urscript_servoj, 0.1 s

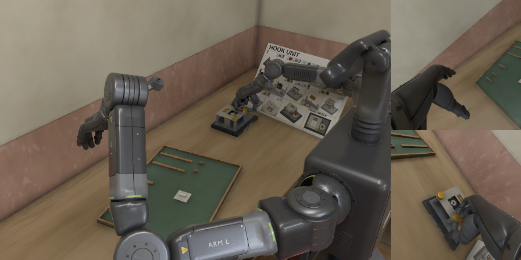R joints 77 66 -76 81 95 -53 -18, 552 -399 64, 0 0 -100, 88 48 0, 11, tips 17 29 107, 18 64 107, 7 45 62, -10 42 56, -22 41 51. L joints 88 57 -41 101 71 -106 32, 480 332 326, 0 0 -100, -100 0 0, 96, tips 15 12 123, 21 -106 124, 4 -106 125, -13 -107 122, -28 -104 102. Torso joints 286. Base. Camera -126 750 845, 53 -65 -55, -78 -63 -1
servoj([1.3411, 1.1539, -1.3232, 1.4091, 1.6543, -0.9294, -0.3221]) # right
rq_move(226) # right
set_thumb([0.017, 0.029, 0.107]) # right
set_index([0.018, 0.064, 0.107]) # right
set_middle([0.007, 0.045, 0.062]) # right
set_ring([-0.010, 0.042, 0.056]) # right
set_little([-0.022, 0.041, 0.051]) # right
servoj([1.5378, 0.9882, -0.7132, 1.7677, 1.2360, -1.8454, 0.5672]) # left
rq_move(0) # left
set_thumb([0.015, 0.012, 0.123]) # left
set_index([0.021, -0.106, 0.124]) # left
set_middle([0.004, -0.106, 0.125]) # left
set_ring([-0.013, -0.107, 0.122]) # left
set_little([-0.028, -0.104, 0.102]) # left
set_torso([0.286])
set_base([0.000, 0.000, 0.0000])

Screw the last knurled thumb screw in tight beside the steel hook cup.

servoj([1.3244, 1.0493, -1.2418, 1.1686, 1.9050, -1.1536, -0.9172]) # right
set_index([0.018, 0.063, 0.107]) # right
set_middle([0.007, 0.045, 0.063]) # right
set_little([-0.021, 0.041, 0.052]) # right
set_base([0.000, 0.000, -0.0003])
